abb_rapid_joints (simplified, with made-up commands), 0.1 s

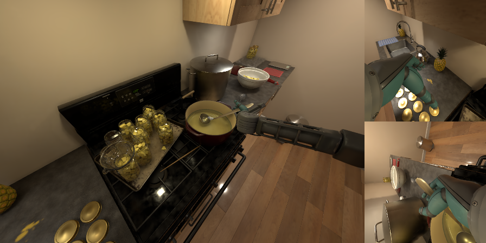R joints 109 73 -123 107 -158 65 47, 640 -514 187, 98 -17 2, -11 -68 -73, 28, tips 14 25 124, 22 68 126, 4 68 125, -13 69 122. L joints 9 136 30 129 107 -97 152, 386 323 396, 52 -1 -86, 10 -99 7, 96, tips 15 12 123, 21 -106 124, 4 -106 125, -13 -107 122. Torso joints 440. Base. Head -21 46. Camera 235 -28 611, 65 -24 -72, -35 -94 0
T_ROB_R: MoveAbsJ [109.1,73.2,-122.7,106.7,-157.9,64.9,46.5], v10, fine, tool0;
T_ROB_R: g_MoveTo 28.2;
T_ROB_R: Set_thumb [13.8,25.0,124.0];
T_ROB_R: Set_index [21.8,68.2,126.0];
T_ROB_R: Set_middle [3.7,68.2,125.3];
T_ROB_R: Set_ring [-12.8,68.9,122.0];
T_ROB_L: MoveAbsJ [9.3,136.0,29.9,129.3,107.2,-97.0,152.3], v10, fine, tool0;
T_ROB_L: g_MoveTo 96.0;
T_ROB_L: Set_thumb [15.0,12.0,123.1];
T_ROB_L: Set_index [21.1,-105.7,124.2];
T_ROB_L: Set_middle [4.0,-106.2,125.3];
T_ROB_L: Set_ring [-12.6,-106.9,121.5];
Set_torso [440.2];
Set_base [0.0,0.0,0.0];
Set_head [-20.5,46.0];

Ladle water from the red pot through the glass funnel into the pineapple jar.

T_ROB_R: MoveAbsJ [108.6,73.1,-122.4,107.9,-158.5,67.6,48.7], v50, fine, tool0;
T_ROB_R: g_MoveTo 28.0;
T_ROB_R: Set_thumb [14.8,25.5,124.6];
T_ROB_R: Set_index [21.2,68.4,125.9];
T_ROB_R: Set_middle [3.7,68.3,125.2];
T_ROB_R: Set_ring [-12.5,69.4,122.4];
T_ROB_L: Set_thumb [15.0,11.9,123.1];
